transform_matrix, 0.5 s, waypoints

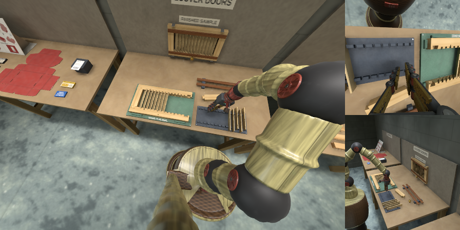R 458 -5 94, 0 29 -96, 0 96 29, 16. Base. Head 11 66. Camera 35 202 847, 40 8 -91, 19 -98 0
matrix: -1.000 -0.002 0.001 0.458 -0.001 0.959 0.285 -0.005 -0.002 0.285 -0.959 0.094; gripper: 0.016
base: 0.000 0.000 0.000
head: 0.187 1.150

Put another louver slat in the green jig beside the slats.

matrix: -1.000 0.000 0.000 0.441 0.000 1.000 0.015 -0.162 0.000 0.015 -1.000 0.091
